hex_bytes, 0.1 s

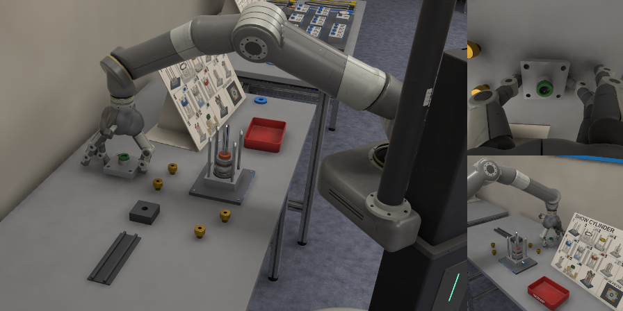R -255 799 1268, -3 100 1, -96 -3 27, 83, tips 0 -56 176, 30 99 175, 0 50 178, -30 99 175. Base. Camera 824, 3 51 86, 100 -6 0

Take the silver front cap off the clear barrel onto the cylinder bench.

8008008008008008005B18007AA80080089C79880086E80080089B799800800800
